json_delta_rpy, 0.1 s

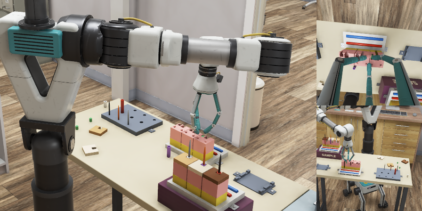R 363 -404 107, -5 4 -100, -86 -52 2, 20, tips 0 -16 199, 14 9 200, -14 8 200. Base. Camera -1150 -524 902, 89 16 -42, 19 -98 3

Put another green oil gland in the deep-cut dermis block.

{"arm": {"position": {"x": 8.6, "y": 21.1, "z": 1.6}, "rotation": {"roll": -0.4, "pitch": -0.1, "yaw": -0.1}}}
